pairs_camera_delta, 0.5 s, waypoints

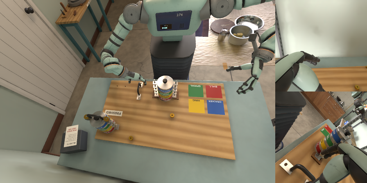R -2 -55 802, 19 47 86, 97 5 -25, 81, tips 13 -11 103, 18 89 104, 3 88 105. L 401 -47 552, -63 43 65, -4 -85 53, 81, tips 13 16 100, 17 -94 102, 3 -95 102. Base. Camera 775, -19 -47 -86

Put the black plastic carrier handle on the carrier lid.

R: position x=+2 y=+6 z=+11 grip=-30 thumb thumb_x=+0 thumb_y=+14 thumb_z=+1 index index_x=+0 index_y=-23 index_z=+1 middle middle_x=+0 middle_y=-23 middle_z=+0 | L: position x=+1 y=+0 z=+0 rotation rx=-0.1 ry=+0.0 rz=+0.0 thumb thumb_x=+0 thumb_y=+1 thumb_z=+0 index index_x=+0 index_y=-1 index_z=-1 middle middle_x=+0 middle_y=+0 middle_z=+0 | base forward=+0 left=+1 turn_left=+0.0
